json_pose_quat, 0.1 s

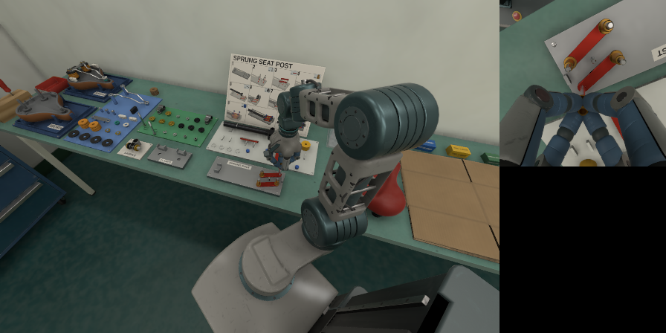R 281 -280 874, 0 0 -100, 79 -62 0, 8, tips 0 -14 156, 13 0 157, 0 13 157, -13 0 157. Camera -3 115 1465, 47 -39 -79, -64 -77 0
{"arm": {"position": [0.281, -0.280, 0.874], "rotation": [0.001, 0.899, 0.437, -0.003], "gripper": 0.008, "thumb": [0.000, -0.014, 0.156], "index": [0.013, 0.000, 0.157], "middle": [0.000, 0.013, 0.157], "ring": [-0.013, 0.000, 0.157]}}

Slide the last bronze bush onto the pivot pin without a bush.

{"arm": {"position": [0.281, -0.281, 0.872], "rotation": [0.001, 0.899, 0.438, -0.002], "gripper": 0.000, "thumb": [0.000, -0.004, 0.151], "index": [-0.004, 0.000, 0.147], "middle": [0.000, -0.004, 0.147], "ring": [0.004, 0.000, 0.147]}}
